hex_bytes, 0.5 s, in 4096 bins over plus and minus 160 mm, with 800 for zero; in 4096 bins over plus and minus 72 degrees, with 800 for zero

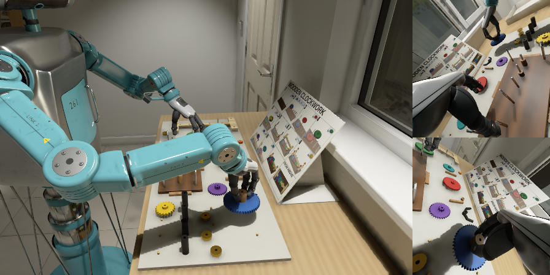R 90 471 597, 0 100 0, 71 0 71, 18, tips 15 30 124, 24 63 125, 6 63 125. L -78 457 929, 3 100 -3, -89 4 45, 86, tips 15 4 124, 24 -97 125, 6 -97 125. Base. Camera 564, 0 45 89, 100 1 0

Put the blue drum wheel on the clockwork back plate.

CF896E61E8038027C4FA17F28277E88017EC7FF8027EA7F12B99CA9217E27FD7531BE800800800800800800800800800800800800
